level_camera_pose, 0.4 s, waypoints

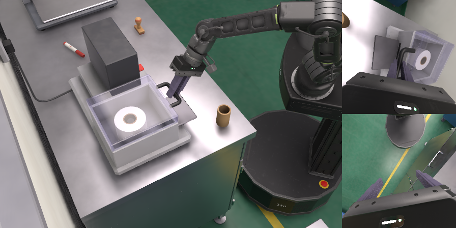R 256 915 1405, 0 100 0, -28 0 -96, 110. L -17 966 850, -44 87 -23, -76 -50 -41, 14. Camera 1133, -2 79 62, 100 2 0
R564729601500600500472500404110 L496741463456587477424450459014

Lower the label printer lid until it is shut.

L496742463456587477424450459038
